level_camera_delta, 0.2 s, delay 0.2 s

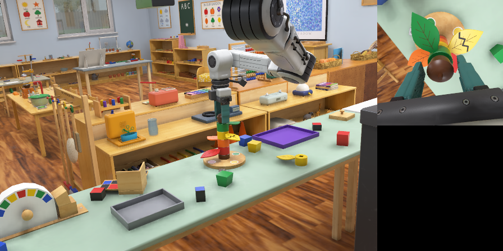R 103 385 1384, 0 100 0, 29 0 -96, 58. Base. Camera 1368, -2 28 96, 100 7 0

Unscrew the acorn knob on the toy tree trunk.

R500500500500596500500 B500500500
